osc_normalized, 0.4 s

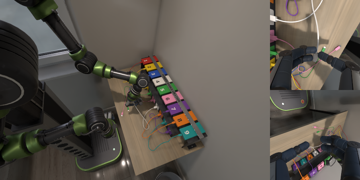R 231 -157 200, 24 53 -81, 0 84 54, 25, tips 0 -22 129, 12 20 130, -12 21 131. L 407 -32 90, 4 -3 -100, -98 -19 -4, 6, tips 0 15 128, 12 -4 131, -12 -11 130. Base. Camera 254 -455 910, 20 54 -82, 94 -33 1

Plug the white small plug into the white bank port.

[0.000, 0.000, 0.000, 0.000, 0.000, 0.000, 0.59, 0.000, 0.000, 0.000, 0.000, 0.000, 0.000, 0.000, 0.000, 0.000, 0.094, 0.087, 0.139, -0.085, -0.359, -0.575, 1.00, 0.000, 0.000, 0.000, 0.000, 0.000, 0.000, 0.000, 0.000, 0.000, 0.000, 0.000, 0.000]
